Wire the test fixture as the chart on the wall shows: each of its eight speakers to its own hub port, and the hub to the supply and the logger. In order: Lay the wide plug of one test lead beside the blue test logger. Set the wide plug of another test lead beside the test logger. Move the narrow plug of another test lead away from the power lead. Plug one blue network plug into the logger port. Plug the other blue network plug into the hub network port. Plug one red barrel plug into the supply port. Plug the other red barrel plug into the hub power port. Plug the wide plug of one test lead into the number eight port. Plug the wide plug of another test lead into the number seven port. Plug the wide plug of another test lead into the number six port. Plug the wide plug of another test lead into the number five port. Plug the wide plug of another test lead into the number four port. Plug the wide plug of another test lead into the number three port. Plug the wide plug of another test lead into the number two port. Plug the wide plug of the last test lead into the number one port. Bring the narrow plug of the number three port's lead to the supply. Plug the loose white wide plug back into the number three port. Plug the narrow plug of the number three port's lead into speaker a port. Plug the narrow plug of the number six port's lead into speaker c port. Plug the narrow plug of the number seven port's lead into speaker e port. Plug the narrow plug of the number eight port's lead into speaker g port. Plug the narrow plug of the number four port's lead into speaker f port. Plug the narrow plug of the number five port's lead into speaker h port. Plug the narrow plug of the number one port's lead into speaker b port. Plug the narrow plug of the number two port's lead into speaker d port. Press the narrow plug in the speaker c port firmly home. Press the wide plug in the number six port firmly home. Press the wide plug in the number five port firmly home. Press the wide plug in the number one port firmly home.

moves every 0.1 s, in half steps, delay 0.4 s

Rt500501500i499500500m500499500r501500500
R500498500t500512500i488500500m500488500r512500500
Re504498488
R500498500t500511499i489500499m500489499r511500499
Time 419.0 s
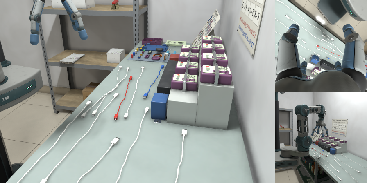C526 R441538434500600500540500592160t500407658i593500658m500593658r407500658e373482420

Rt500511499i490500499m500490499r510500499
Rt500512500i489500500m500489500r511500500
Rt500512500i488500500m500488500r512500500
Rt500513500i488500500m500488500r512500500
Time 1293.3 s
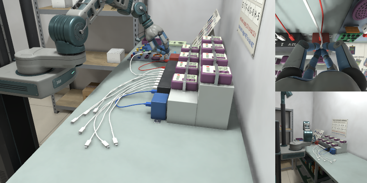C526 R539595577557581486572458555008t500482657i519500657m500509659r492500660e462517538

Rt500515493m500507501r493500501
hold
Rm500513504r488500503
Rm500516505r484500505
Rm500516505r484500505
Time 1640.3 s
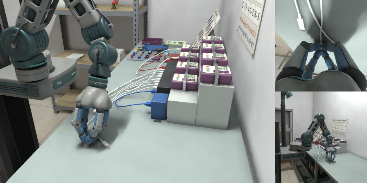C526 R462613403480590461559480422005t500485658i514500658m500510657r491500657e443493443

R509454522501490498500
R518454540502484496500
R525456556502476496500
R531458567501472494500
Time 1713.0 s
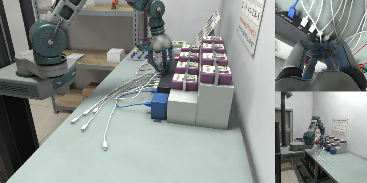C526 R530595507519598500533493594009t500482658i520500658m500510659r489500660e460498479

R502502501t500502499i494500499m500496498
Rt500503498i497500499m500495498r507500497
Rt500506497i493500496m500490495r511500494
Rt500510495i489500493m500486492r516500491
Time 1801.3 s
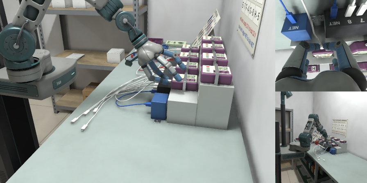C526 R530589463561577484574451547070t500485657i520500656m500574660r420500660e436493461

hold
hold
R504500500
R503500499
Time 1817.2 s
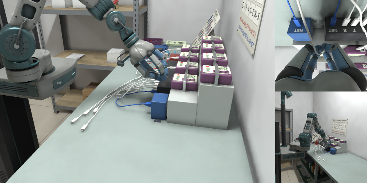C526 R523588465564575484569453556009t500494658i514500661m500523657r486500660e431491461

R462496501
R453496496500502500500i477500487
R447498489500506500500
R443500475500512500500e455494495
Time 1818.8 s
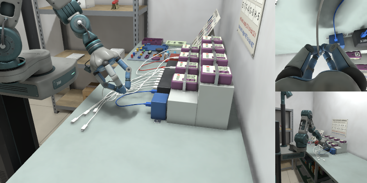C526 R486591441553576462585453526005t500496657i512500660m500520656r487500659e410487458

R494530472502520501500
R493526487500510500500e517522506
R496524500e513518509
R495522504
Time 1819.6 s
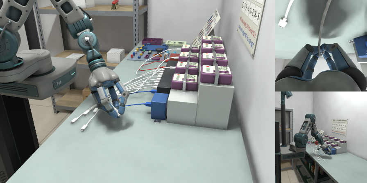C526 R482605426536577447589454495005t500496657i512500660m500520656r487500659e425495461

R500512504
hold
hold
hold
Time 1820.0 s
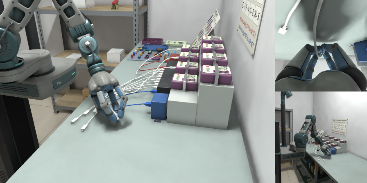C526 R481609427536577447589454495005t500496657i512500660m500520656r487500659e427497463

Rt500506497i486500493m500493497r511500494
Rt500501499i498500499m500499499r502500499
Rt500498500i502500500m500502500r498500500
Rt500496500i503500500m500504500r497500500
Rt500490500i508500498m500508500r494500499
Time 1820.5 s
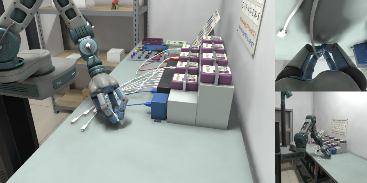C526 R481611428536577447589454495005t500496657i512500660m500520656r487500659e428498464

Rt500478500i517500497m500520501r484500499
Rt500477500i522500497m500525501r479500499
Rt500479500i516500498m500517501r484500499
Ri508500499m500505500
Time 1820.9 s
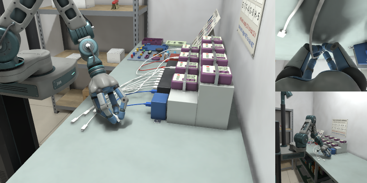C526 R481611427536577447589454495015t500491657i517500661m500524656r483500659e428498463

Rm500496500
Rm500493500
Rm500494500
Rm500496500
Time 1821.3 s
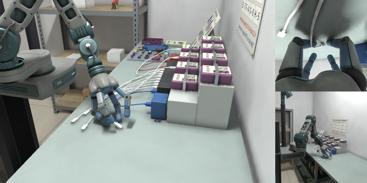C526 R481611427536577447589454495061t500466657i537500658m500545657r464500658e428498463

hold
hold
R496500498504500502500
R495498497506500505500
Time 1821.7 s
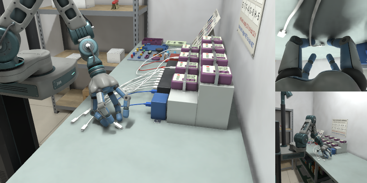C526 R481611427536577447589454495057t500462657i538500658m500538657r462500658e428498463

R489496495512500508500
R488496494517500511500
R484496492520500514500
R486494493520500514500
R486486493519500512500
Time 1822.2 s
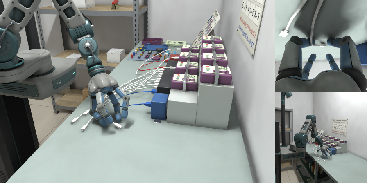C526 R480611427534579449590457494056t500462657i538500658m500538657r462500658e427497462

R487480495515500510500
R488474496510500507500
R492468498507500504500
R491468500505500503500
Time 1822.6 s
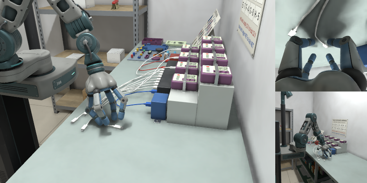C526 R477609426525589462594468488056t500462657i538500658m500537657r462500658e421492453

R491470500
R496478500503500504500
R498486499
R500494500
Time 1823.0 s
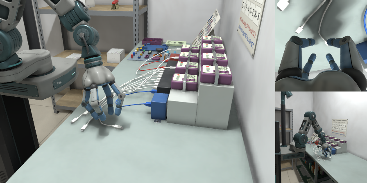C526 R474603426522592468595472486056t500462657i538500658m500537657r462500658e414488450

hold
hold
R500500500
Rt500506500i493500500m500494500r506500500
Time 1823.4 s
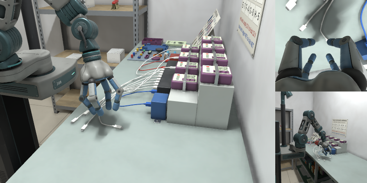C526 R473600425521593469595474486056t500462657i538500658m500537657r462500658e411487450

R503500499500496500500t500512500i487500500m500488500r512500500
R505502498501492498500t500512500i487500500m500488500r512500500
R508502497499484497500t500503499i495500498m500495498r505500498
R511502497498476499500t500512495i480500491m500480491r520500491
R514502498498470499500t500504499i493500498m500494498r507500498
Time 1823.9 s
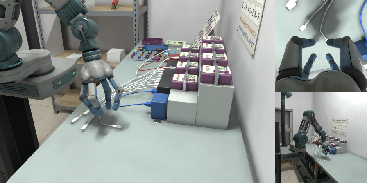C526 R474600426521593469596474487045t500468657i532500658m500532658r468500658e411487450

R515504497499468497500t500513494i480500490m500481491r519500491
R515504497499466497500t500520489i472500481m500473482r527500482
R515504497499466497500t500498501i502500502m500502502r498500502
R516502495499466497500t500496503i502500502m500501502r497500503
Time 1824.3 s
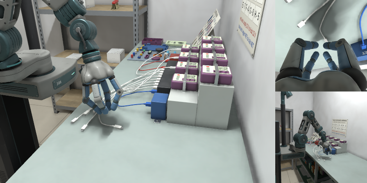C526 R476600425527592472596473503017t500480655i516500653m500516653r484500653e410487449

R516502495499466497500t500490506i512500507m500511506r488500507
R515502497499470497500t500498502i503500502m500502502r498500502
R514504498499474497500t500496503i509500504m500507504r492500504
R510502498499480497500
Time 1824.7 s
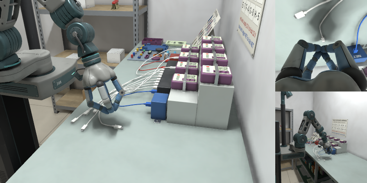C526 R480601425534592479592471527011t500483653i511500652m500513653r488500652e410488446

R506502496499486497500t500498501
Rm500502501
R500500500500498500500
hold
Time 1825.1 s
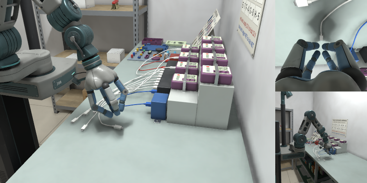C526 R483602424539591486584470545023t500478657i520500656m500520657r480500657e410488444

hold
R502506501497502501500
R502514501495502502500
R503526504491504504500
R503532504491504504500e533516510
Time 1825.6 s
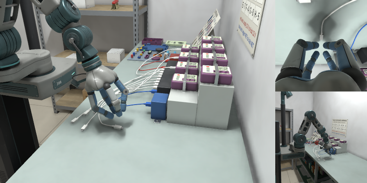C526 R483602424540591487583470547025t500478657i522500657m500522658r478500657e410488443

R503534504491504504500e535522511
R500532500492504503500
R500526500
R500518500
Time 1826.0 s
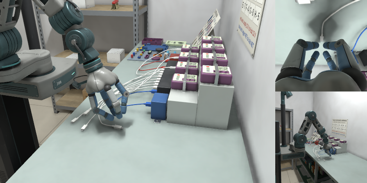C526 R483606424538591482584474547025t500478657i522500657m500522658r478500657e416490445

R500510500
R500506500
hold
R500500500
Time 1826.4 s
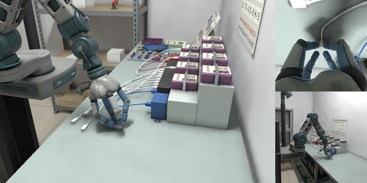C526 R484611424536590478586477546025t500478657i522500657m500522658r478500657e420493446

hold
hold
Rt500505500i496500500m500495500r505500500
hold
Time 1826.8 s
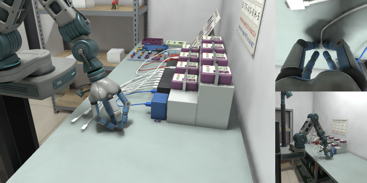C526 R484613424536590478586477546025t500478657i522500657m500522658r478500657e422493446

Rt500505500i496500500m500495500r505500500
Rt500505500i496500500m500495500r505500500
Rt500505500i496500500m500495500r505500500
Rt500505500i501500500m500494500r505500500
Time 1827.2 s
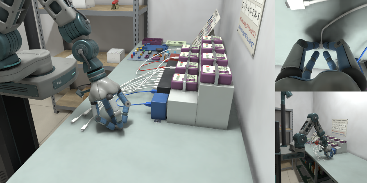C526 R484613424536590478586477546020t500480658i520500657m500520658r480500658e422493446

Rt500500499i501500500m500494500r505500500
Rt500499499m500494500r505500500
Rm500494499r506500499
Rt500502499i498500499m500496497r503500498
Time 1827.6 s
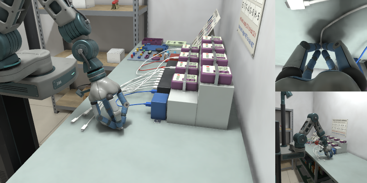C526 R484613424536590478586477546009t500486658i516500657m500514658r486500658e422493446

Rt500506498i493500497m500492495r508500495
Rt500507497i491500496m500490494r510500494
hold
hold
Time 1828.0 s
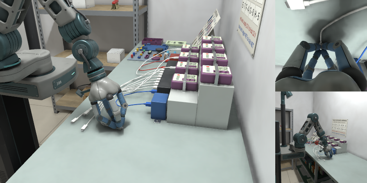C526 R484613424536590478586477546006t500485657i518500657m500510659r489500659e422493446

R500496500m500490495
R500492500m500490494
R500482500i494500497m500489494r510500494
R501470503t500507497
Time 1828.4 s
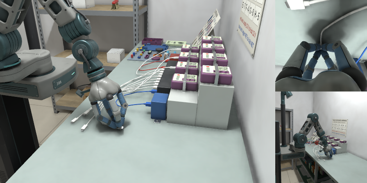C526 R484613424536590478586477546004t500486657i513500656m500510658r490500658e422493446

R504456509504498502500
R511444517507496504500r511500494
R521436529510494507500t500507496i493500497m500488493
R528432541513494509500t500508496i492500496m500487493r512500493
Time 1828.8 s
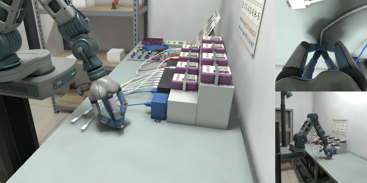C526 R484610424536590478586477546004t500486657i513500655m500509658r490500657e419492446

R533428546512494511500
R535424545512494513500
R542422542510494512500
R549426541507496513500
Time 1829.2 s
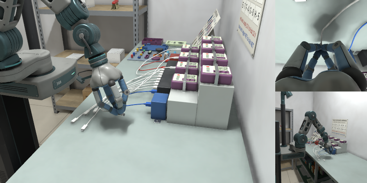C526 R487598429534593484585477548004t500487657i513500655m500509657r490500657e412487447

R557454543506496514500
R564492546505496516500
R564530542503496515500
R557556534503498513500
